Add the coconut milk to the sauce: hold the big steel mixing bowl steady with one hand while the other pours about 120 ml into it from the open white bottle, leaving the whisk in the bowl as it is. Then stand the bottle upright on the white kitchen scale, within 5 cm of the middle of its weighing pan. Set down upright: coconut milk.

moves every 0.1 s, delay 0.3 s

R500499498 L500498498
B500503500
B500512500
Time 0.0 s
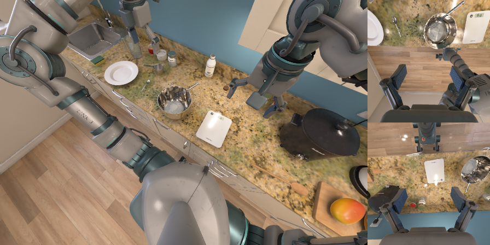C565 R546574300500600500420500560096e585540232 L466577367500600499580500440096e416548311

B500524500
B500536500
B499547500
B499555500
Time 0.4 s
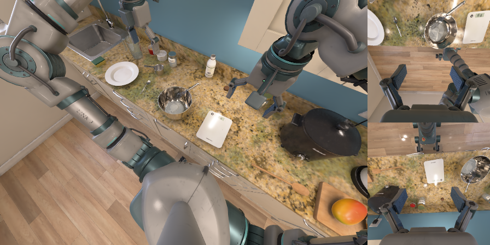C564 R545574301499600500420499560096e581540235 L465576368499600500580501440096e412549313

B499560500
B500564500
B500565500
B499564500
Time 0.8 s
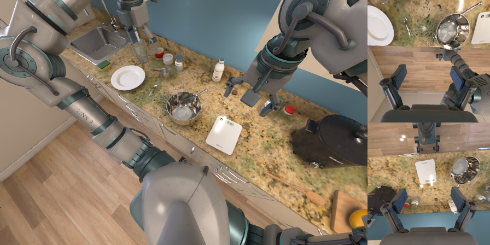C564 R543574302500600500420500560096e580540236 L463577369500600499580500440096e412550313

B499561500
B500556500
B500550500
B499542500
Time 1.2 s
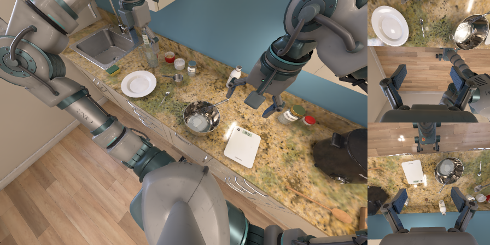C565 R546574300500600499420501560096e588540230 L466577367500600499580499440096e419549308

B499532500
B500520500
hold
hold
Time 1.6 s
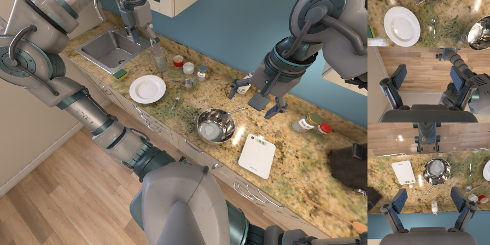C565 R547574299500600499420501560096e588540229 L467577366500600499580499440096e419548308

hold
hold
hold
hold
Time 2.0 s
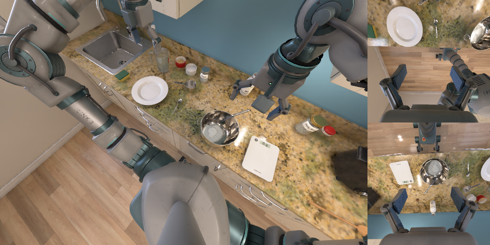C565 R548574299500600500420500560096e588540229 L468576365499600499580500440096e418547309

hold
hold
hold
hold
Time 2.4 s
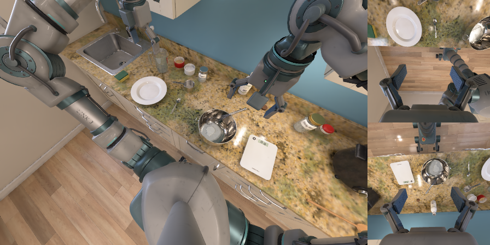C565 R545574301500600500420500560096e584540233 L465577367500600499580500440096e415549311

R502499496 L502498496 B500500500
R502503497e511515515 L502502497e498509507
R501511499e521533528 L501510499e497520511
R502520501e523546533 L500520501e496529512
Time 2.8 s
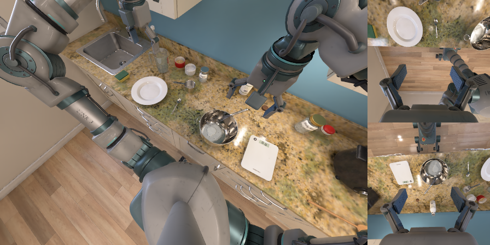C565 R545574300500600500420500560096e585540232 L466577367500600499580500440096e416548311

R502525501e520549532 L501525501499500500500e496532511
R501526499e516548529 L501526499e496531510
R500524498e511543525 L499523497e497529508
R500520497e505536520 L499518497e499526506
